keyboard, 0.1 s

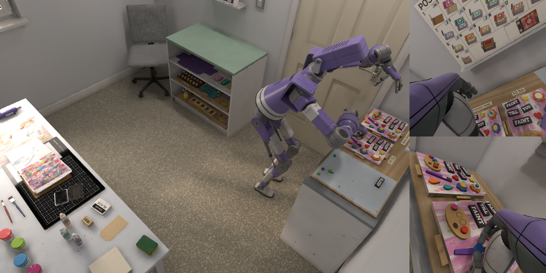R 994 1371 1327, -1 100 0, 99 1 -12, 6, tips 17 32 106, 18 61 108, 7 44 67, -10 42 60. L 1085 1041 1419, 0 100 0, -84 0 54, 96, tips 15 12 123, 21 -106 124, 4 -106 125, -13 -107 122. Base. Camera 1440, 1 72 70, 100 -1 0

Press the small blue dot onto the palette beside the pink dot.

R> d18 f1 w13 x2
